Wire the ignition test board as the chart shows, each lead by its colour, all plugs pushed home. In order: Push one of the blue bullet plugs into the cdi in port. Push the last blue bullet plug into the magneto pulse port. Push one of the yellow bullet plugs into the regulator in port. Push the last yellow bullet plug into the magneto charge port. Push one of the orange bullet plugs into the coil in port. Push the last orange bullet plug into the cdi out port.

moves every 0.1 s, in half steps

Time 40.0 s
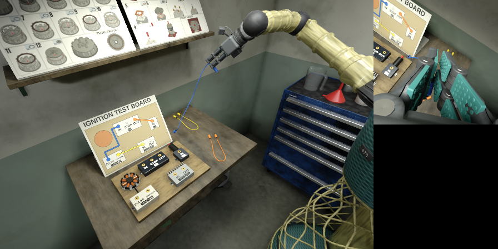C537 R527575468438571534549500587006e644551535

hold
hold
hold
hold
hold
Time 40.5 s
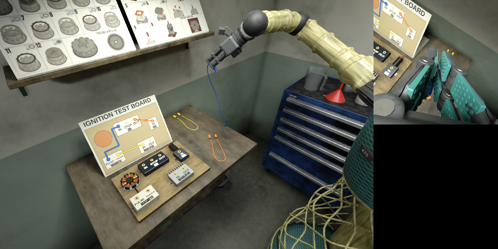C537 R527575468438571534549500587006e644551535

hold
hold
hold
hold
hold
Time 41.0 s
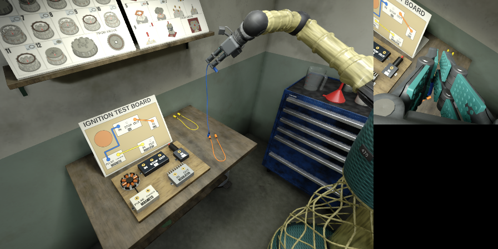C537 R527575468438571534549500587006e644551535

hold
hold
hold
hold
hold
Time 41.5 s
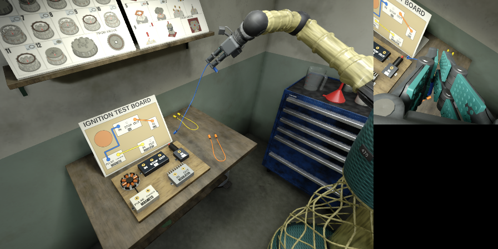C537 R527575468438571534549500587006e644551535

hold
hold
hold
hold
hold
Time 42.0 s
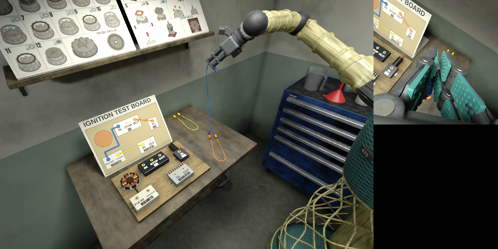C537 R527575468438571534549500587006e644551535

hold
hold
hold
hold
hold
